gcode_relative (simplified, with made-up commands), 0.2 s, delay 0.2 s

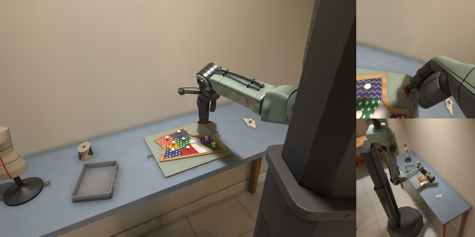R 463 172 77, 0 0 -100, 99 -12 0, 4, tips 19 44 149, 31 65 150, 8 69 149, -13 49 77. Base. Camera -335 251 552, 86 3 -51, 1 -100 -5

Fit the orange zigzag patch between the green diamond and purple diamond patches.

G91 G1 X-15.1 Y10.1 Z-0.8 A-0.1 B0.2 C-13.6 S2.1
